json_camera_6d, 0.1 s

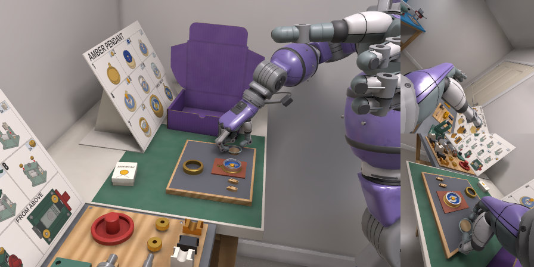R 91 46 1011, -5 88 48, -88 19 -44, 23, tips 17 20 106, 17 71 108, 7 43 73, -10 40 65. L 103 -72 313, -94 14 -32, -35 -44 83, 96, tips 15 12 123, 21 -106 124, 4 -106 125, -13 -107 122. Base. Camera 540, 5 -88 -48
{"right": {"position": [0.091, 0.046, 1.011], "rotation": [0.481, 0.441, -0.758, -0.875, 0.190, -0.445], "gripper": 0.023, "thumb": [0.017, 0.020, 0.106], "index": [0.017, 0.071, 0.108], "middle": [0.007, 0.043, 0.073], "ring": [-0.010, 0.040, 0.065]}, "left": {"position": [0.103, -0.072, 0.313], "rotation": [0.020, -0.889, -0.457, -0.346, -0.435, 0.831], "gripper": 0.096, "thumb": [0.015, 0.012, 0.123], "index": [0.021, -0.106, 0.124], "middle": [0.004, -0.106, 0.125], "ring": [-0.013, -0.107, 0.122]}, "base": [0.000, 0.000, 0.000]}

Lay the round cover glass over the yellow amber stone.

{"right": {"position": [0.091, 0.046, 1.011], "rotation": [0.481, 0.441, -0.758, -0.875, 0.190, -0.445], "gripper": 0.018, "thumb": [0.016, 0.023, 0.106], "index": [0.017, 0.069, 0.107], "middle": [0.007, 0.043, 0.071], "ring": [-0.010, 0.040, 0.062]}, "left": {"position": [0.103, -0.072, 0.313], "rotation": [0.020, -0.889, -0.457, -0.346, -0.435, 0.831], "gripper": 0.096, "thumb": [0.015, 0.012, 0.123], "index": [0.021, -0.106, 0.124], "middle": [0.004, -0.106, 0.125], "ring": [-0.013, -0.107, 0.122]}, "base": [0.000, 0.000, 0.000]}
